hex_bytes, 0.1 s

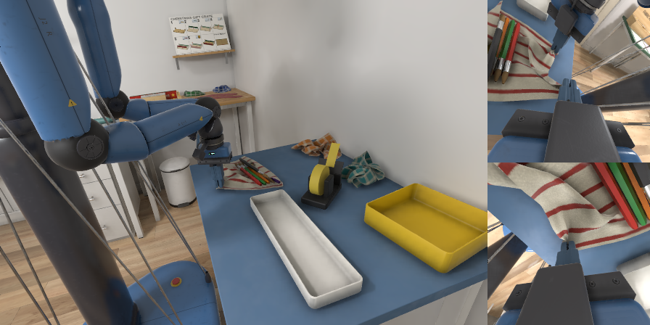R -112 369 664, 1 100 0, 99 -1 -12, 2. L -180 312 803, 6 50 -87, -90 -34 -26, 2. Base. Camera 397, -4 42 91, 100 10 0

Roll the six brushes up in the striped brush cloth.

7FB8067E8800800800FFF800800800800800800FF2800800800
